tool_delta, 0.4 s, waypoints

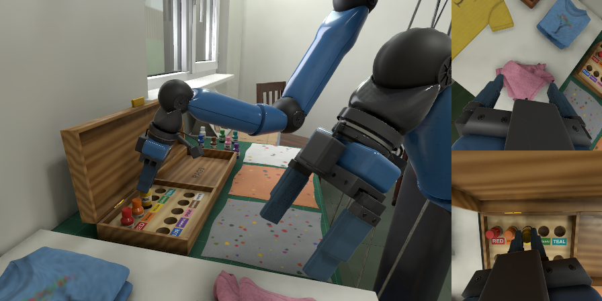R -178 308 622, -34 94 1, 4 0 100, 19. L 86 196 280, -50 85 -16, -30 0 95, 94. Base. Camera 391, 1 33 95, 100 -4 0

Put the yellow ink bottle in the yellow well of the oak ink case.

R500499502500500500494 L500500500 B500500500
